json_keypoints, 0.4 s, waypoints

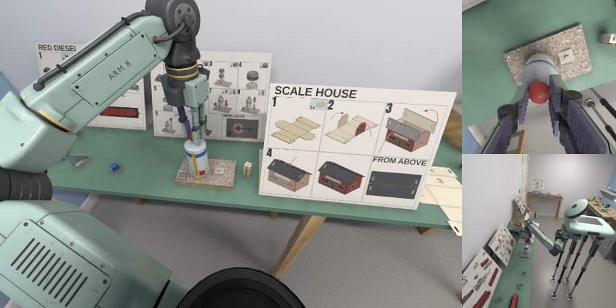R 612 155 162, 0 1 -100, -34 -94 0, 24. Base. Head 7 45. Camera 237 10 468, 71 9 -70, 12 -99 0
{"arm": {"points": [611.6, 154.7, 282.1, 619.0, 175.8, 162.2, 604.2, 134.9, 162.0]}, "base": [0.0, 0.0, 0.000], "head": [0.122, 0.780]}

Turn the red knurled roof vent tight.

{"arm": {"points": [611.4, 154.5, 282.1, 621.3, 182.7, 162.2, 601.3, 127.7, 162.0]}, "base": [0.0, -0.1, 0.000], "head": [0.120, 0.779]}
